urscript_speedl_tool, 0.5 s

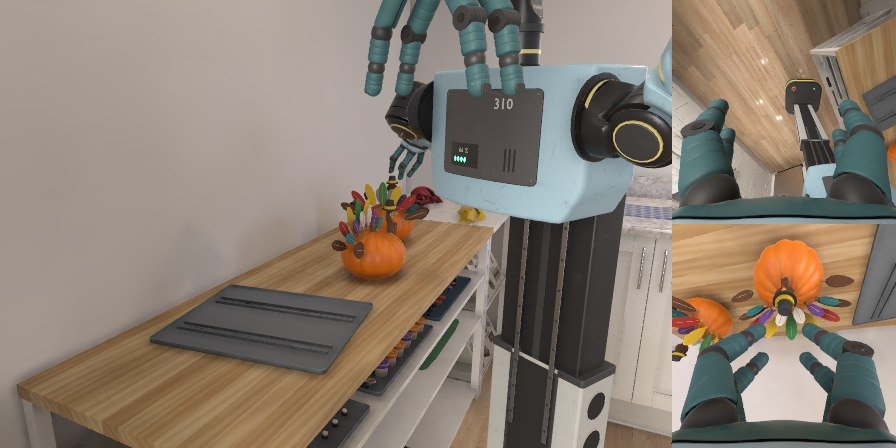R 195 237 1548, -37 88 30, -62 1 -79, 36, tips 19 -26 131, 19 27 131, -19 26 131, -19 -26 131. L 86 -8 458, 0 100 0, -53 0 85, 112, tips 19 66 131, 19 -66 131, -19 -66 131, -19 66 131. Base. Camera 587, 0 25 97, 100 1 0

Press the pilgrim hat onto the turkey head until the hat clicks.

halt
